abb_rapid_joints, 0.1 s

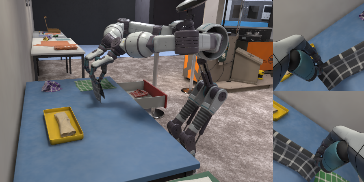R joints 124 44 -104 108 53 -66 76, 793 -125 1013, 7 -1 -100, 100 0 7, 0, tips 21 51 151, 28 68 154, 5 64 152. L joints 123 40 -103 107 53 -68 78, 796 95 1012, 7 1 -100, -100 -1 -7, 0, tips 24 -54 151, 31 -72 154, 6 -68 152. Torso joints 453. Base. Camera 1093 1460 1433, -36 -88 -33, -93 36 4
T_ROB_R: MoveAbsJ [124.4,43.7,-104.4,108.3,52.7,-65.8,75.8], vmax, fine, tool0;
T_ROB_R: g_MoveTo 0.0;
T_ROB_R: Set_thumb [20.7,51.2,151.5];
T_ROB_R: Set_index [27.8,68.5,153.8];
T_ROB_R: Set_middle [5.3,63.7,151.9];
T_ROB_L: MoveAbsJ [123.3,40.4,-103.1,107.0,52.5,-67.8,77.8], vmax, fine, tool0;
T_ROB_L: g_MoveTo 0.0;
T_ROB_L: Set_thumb [23.6,-53.8,150.7];
T_ROB_L: Set_index [31.1,-72.1,154.4];
T_ROB_L: Set_middle [6.3,-68.2,152.3];
Set_torso [453.1];
Set_base [0.0,0.0,0.0];

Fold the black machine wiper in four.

T_ROB_R: MoveAbsJ [125.6,44.4,-105.2,110.7,54.1,-66.8,76.6], vmax, fine, tool0;
T_ROB_R: Set_thumb [25.1,77.2,139.6];
T_ROB_R: Set_index [28.6,49.3,145.8];
T_ROB_R: Set_middle [6.0,58.5,149.3];
T_ROB_L: MoveAbsJ [124.4,41.3,-103.6,109.5,54.0,-69.0,78.4], vmax, fine, tool0;
T_ROB_L: Set_thumb [24.9,-76.0,140.8];
T_ROB_L: Set_index [29.4,-52.2,146.3];
T_ROB_L: Set_middle [6.1,-63.3,150.0];
Set_torso [451.7];
Set_base [0.1,0.0,0.0];
